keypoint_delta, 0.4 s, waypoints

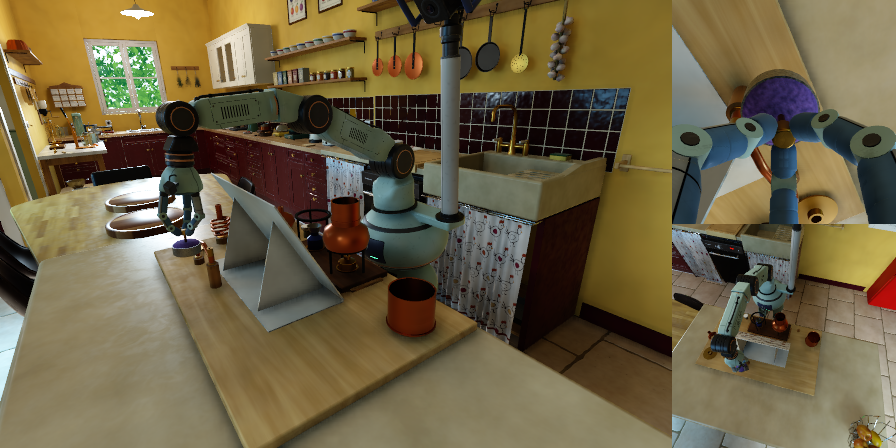R -369 285 785, -9 99 -8, -93 -6 36, 10, tips 0 -14 146, 12 6 146, -11 6 146. Base. Camera 477, -1 34 94, 100 4 0

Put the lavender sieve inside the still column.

R559357534496499505513501494t500511495i485492491m516491490
